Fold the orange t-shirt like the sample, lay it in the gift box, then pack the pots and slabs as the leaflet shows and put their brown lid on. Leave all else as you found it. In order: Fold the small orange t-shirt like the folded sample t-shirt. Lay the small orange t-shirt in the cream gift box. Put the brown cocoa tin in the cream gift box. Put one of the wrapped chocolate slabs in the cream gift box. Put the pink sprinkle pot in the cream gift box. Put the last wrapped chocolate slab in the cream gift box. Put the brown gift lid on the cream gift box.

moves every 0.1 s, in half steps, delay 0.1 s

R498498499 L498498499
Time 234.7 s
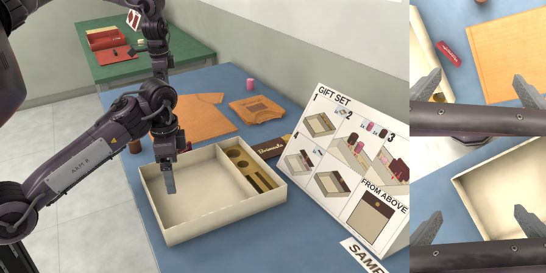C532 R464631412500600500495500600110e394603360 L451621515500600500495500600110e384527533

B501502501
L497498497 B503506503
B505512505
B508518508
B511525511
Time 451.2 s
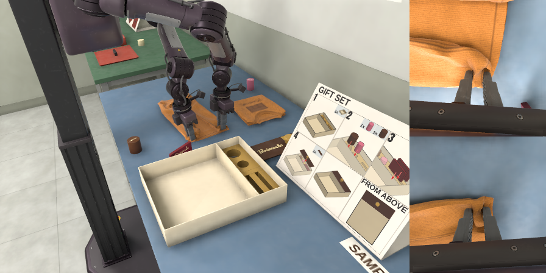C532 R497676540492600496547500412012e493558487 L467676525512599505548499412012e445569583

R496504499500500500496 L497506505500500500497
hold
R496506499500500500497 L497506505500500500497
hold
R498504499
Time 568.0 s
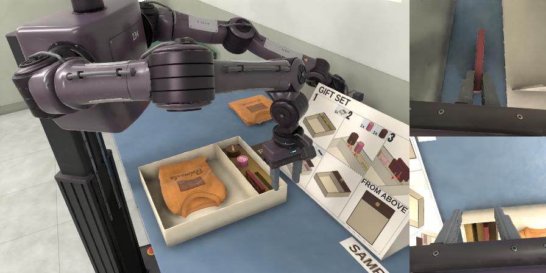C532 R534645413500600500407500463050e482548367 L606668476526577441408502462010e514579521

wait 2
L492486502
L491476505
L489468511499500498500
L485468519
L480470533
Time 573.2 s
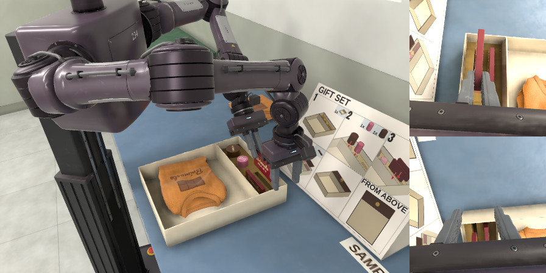C532 R534645413500600500407500463050e482548367 L523652452524577440407500463010e496563560

L498498499
hold
L498500499
L498504499
L498508499500498500500
L499512498
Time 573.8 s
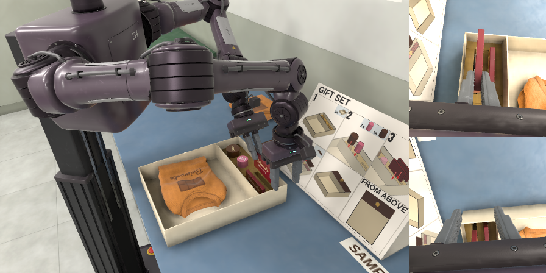C532 R534645413500600500407500463050e482548367 L523653451524577440407500462010e497563559

L499516498
L499518498
L498518499499498498500
L498514499
L499508498
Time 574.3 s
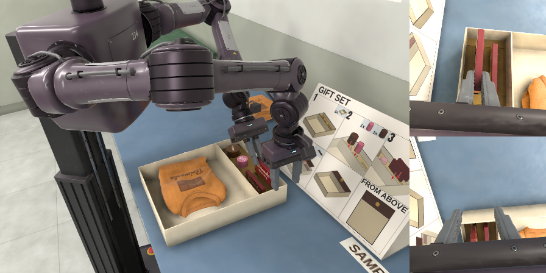C532 R534645413500600500407500463050e482548367 L523658451525577441408500461010e498565558

L498504499
hold
hold
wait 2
L499498498
L502500499
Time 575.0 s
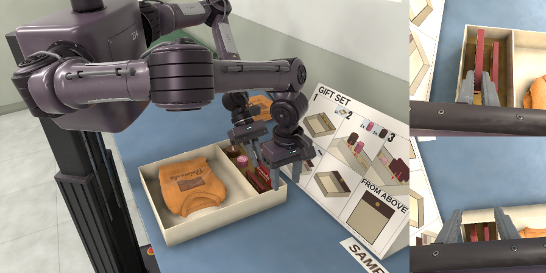C532 R534645413500600500407500463050e482548367 L523659451525576441408500461010e498566557

L502500499
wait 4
L496500499
L496500499500502500500
L496500499
hold
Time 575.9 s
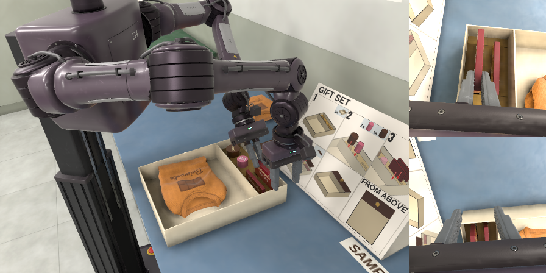C532 R534645413500600500407500463050e482548367 L523659451525576441408500462010e498566557

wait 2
L498500499
L498504499
L498508499
L498508499
L496508499
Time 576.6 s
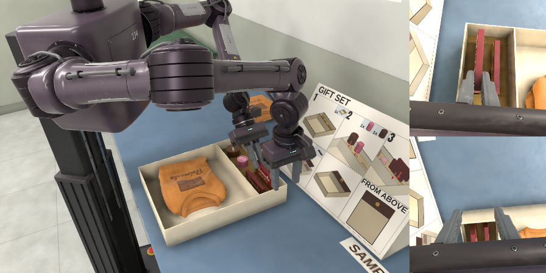C532 R534645413500600500407500463050e482548367 L524661451525576441408500462010e498567557

L496510499
L498510499
L499508498
L498508499
L498508499
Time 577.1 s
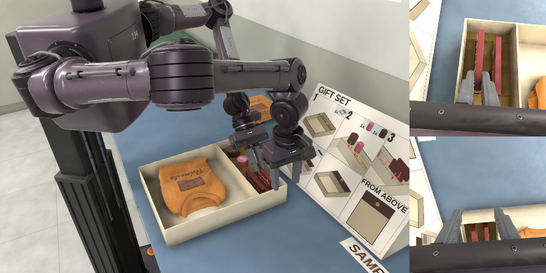C532 R534645413500600500407500463050e482548367 L523664451525577441408500462010e499568556

L498508499
L498508499
L498508499
L498508499
L498506499
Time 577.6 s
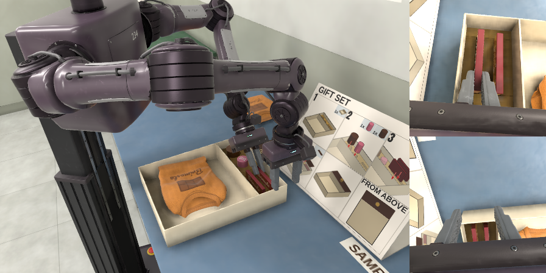C532 R534645413500600500407500463050e482548367 L523667451525576441408500462010e500570555

L496504499
L498498499
hold
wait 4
L498498499500500500510
L498498499500500500506
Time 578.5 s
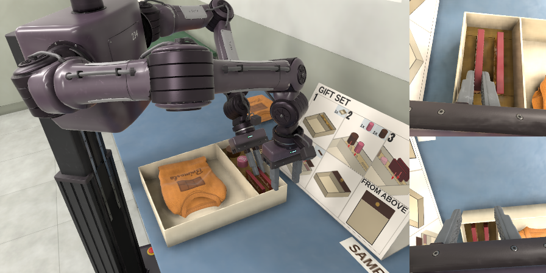C532 R534645413500600500407500463050e482548367 L523667451525577441408500462010e500570555

hold
hold
hold
hold
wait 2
L495492504
